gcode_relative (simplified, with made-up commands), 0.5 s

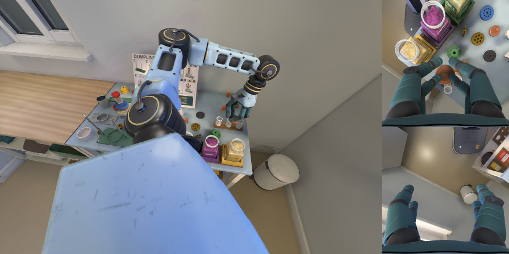R 343 -335 413, 0 0 -100, 0 100 0, 112, tips 19 -66 131, 19 66 131, -19 66 131, -19 -66 131. L 390 353 193, -30 -4 -95, -17 99 1, 10, tips 19 13 131, 19 -13 131, -19 -14 131, -19 14 131. Base. Head 69 54. Camera 79 69 631, 21 55 -81, 93 -36 0

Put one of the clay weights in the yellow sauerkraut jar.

T1 G91 G1 X0.1 Y-0.8 Z-0.2
T2 G91 G1 X-8.4 Y-61.2 Z-6.6 A0.0 B0.0 C0.0 S9.8
T2 M100 (middle) 0.0 1.2 -0.1
T2 M100 (ring) 0.0 -1.1 -1.3
